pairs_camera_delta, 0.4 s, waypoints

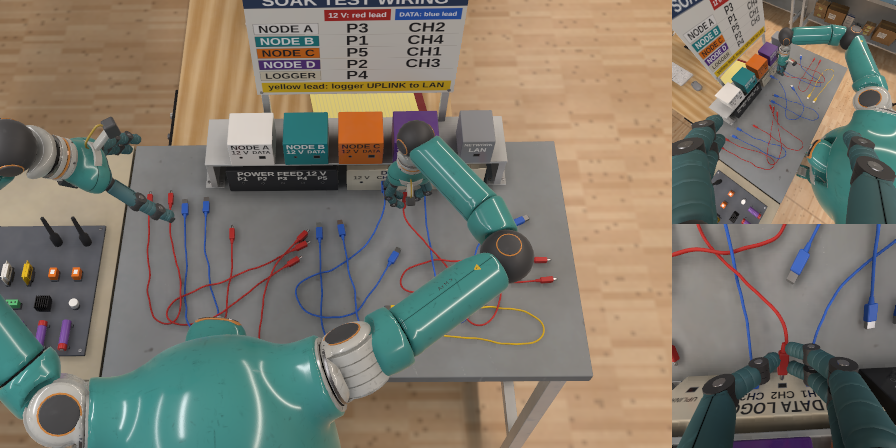R 150 -55 1756, -1 46 89, -100 1 -2, 5, tips 0 -12 145, 12 10 146, -12 10 146. L -288 -70 1226, 57 12 81, 48 75 -45, 126, tips 0 75 145, 12 -74 147, -12 -74 147. Base. Camera 2433, -2 -50 -86

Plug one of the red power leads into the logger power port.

R: position x=-85 y=+7 z=+6 rotation rx=-0.5 ry=-0.6 rz=-0.4 grip=-5 thumb thumb_x=+0 thumb_y=+17 thumb_z=-8 index index_x=+0 index_y=-14 index_z=-6 middle middle_x=+0 middle_y=-13 middle_z=-6 | L: position x=+0 y=+0 z=+0 | base forward=+0 left=+0 turn_left=+0.0
